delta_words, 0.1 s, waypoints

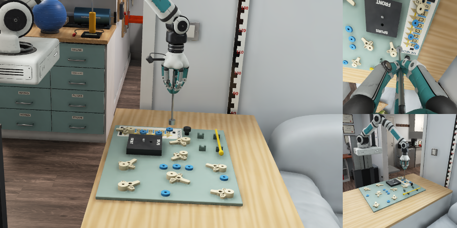R 40 579 1826, 0 100 0, 68 0 74, 3, tips 0 -8 148, 9 -3 147, 6 8 148, -5 8 148, -9 -3 147. Base. Camera 802, 2 35 94, 100 -6 0

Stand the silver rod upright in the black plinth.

R left 29 near 26 ccw 37 close 3t500512493i484506489m490484488r513485488l514504491 B500500500
